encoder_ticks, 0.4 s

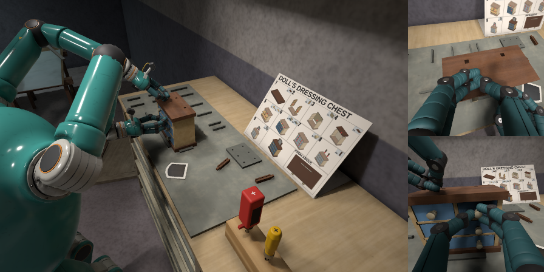R joints 151 8 -134 120 68 -107 -98, 505 -105 140, 86 -51 -2, -51 -86 0, 3, tips 0 -10 145, 12 9 147, -12 12 146. L joints 141 54 -101 108 -104 38 -35, 577 -58 197, 52 -50 -69, -69 -72 0, 0, tips 0 3 143, 12 -1 145, -12 2 144. Torso joints 379. Base. Camera -87 -716 689, 66 46 -60, 57 -82 0
3768,2143,521,3416,2824,829,934,3,0,-10,145,12,9,147,-12,12,146,3655,2661,894,3272,869,2480,1648,0,0,3,143,12,-1,145,-12,2,144,379,0,0,2048

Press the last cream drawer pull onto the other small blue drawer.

3767,2150,511,3411,2812,838,927,0,0,-4,143,12,4,145,-12,9,145,3654,2660,894,3271,869,2479,1648,0,0,-10,136,12,10,139,-12,11,139,379,0,0,2048
